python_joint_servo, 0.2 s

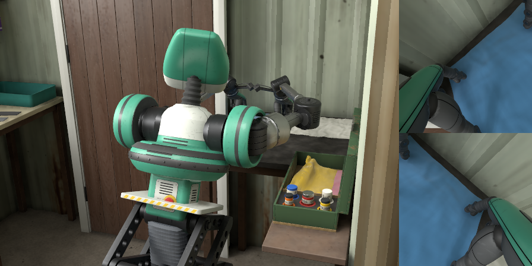R joints 114 26 -86 65 -111 63 -146, 768 -112 795, 0 -1 -100, 99 15 0, 96, tips 15 -12 123, 24 104 125, 7 106 125, -10 40 66, -22 39 59. L joints 90 11 -43 67 28 -85 32, 756 74 797, 0 0 -100, -100 1 0, 96, tips 15 12 123, 24 -104 125, 6 -106 125, -10 -40 66, -22 -40 59. Torso joints 72. Base. Camera -1193 -709 1487, 84 43 -34, 44 -90 -3
right.servo_j([1.986, 0.455, -1.508, 1.131, -1.937, 1.097, -2.540])
right.gripper.move(0.096)
right.move_thumb(0.015, -0.012, 0.123)
right.move_index(0.024, 0.104, 0.125)
right.move_middle(0.007, 0.106, 0.125)
right.move_ring(-0.010, 0.040, 0.066)
right.move_little(-0.022, 0.039, 0.059)
left.servo_j([1.576, 0.186, -0.753, 1.163, 0.492, -1.478, 0.566])
left.gripper.move(0.096)
left.move_thumb(0.015, 0.012, 0.123)
left.move_index(0.024, -0.104, 0.125)
left.move_middle(0.006, -0.106, 0.125)
left.move_ring(-0.010, -0.040, 0.066)
left.move_little(-0.022, -0.040, 0.059)
torso.move(0.072)
base.move(0.000, 0.000, 0.000)

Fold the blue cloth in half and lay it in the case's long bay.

right.servo_j([1.982, 0.454, -1.510, 1.129, -1.937, 1.095, -2.540])
right.move_index(0.024, 0.106, 0.124)
right.move_middle(0.006, 0.106, 0.125)
right.move_little(-0.021, 0.039, 0.059)
left.servo_j([1.573, 0.187, -0.753, 1.161, 0.491, -1.474, 0.565])
left.move_thumb(0.015, 0.013, 0.123)
left.move_index(0.024, -0.106, 0.125)
left.move_little(-0.021, -0.040, 0.059)
